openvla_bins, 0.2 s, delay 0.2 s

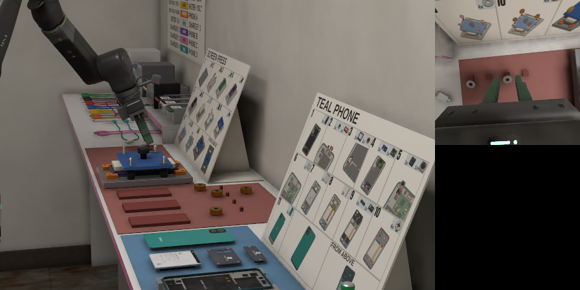R -194 -19 2012, 36 88 30, 25 22 -94, 30. Base. Camera 498, 1 -97 -23

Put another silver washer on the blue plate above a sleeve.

128 136 130 128 128 128 70 128 128 128
